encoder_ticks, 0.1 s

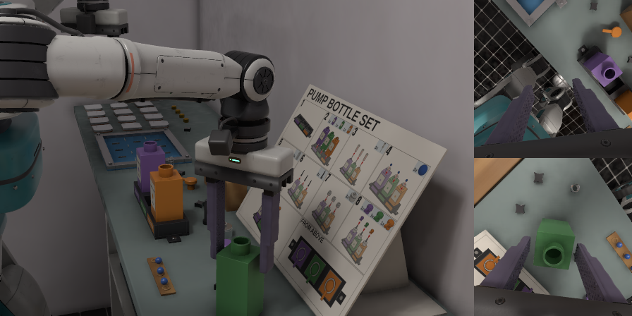R joints 120 61 -124 99 -78 80 -17, 458 -358 98, 0 0 -100, -77 64 0, 68. L joints 129 48 -91 136 -52 91 -27, 250 160 229, 0 0 -100, 91 -42 0, 59. Torso joints 327. Base. Camera 307 -1092 509, 18 93 -33, 98 -18 2
3408,2741,635,3180,1166,2962,1855,68,3518,2595,1010,3595,1459,3080,1738,59,327,0,0,2048

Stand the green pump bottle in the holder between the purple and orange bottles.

3408,2741,635,3179,1166,2962,1855,45,3518,2595,1010,3595,1459,3080,1738,59,327,0,0,2048
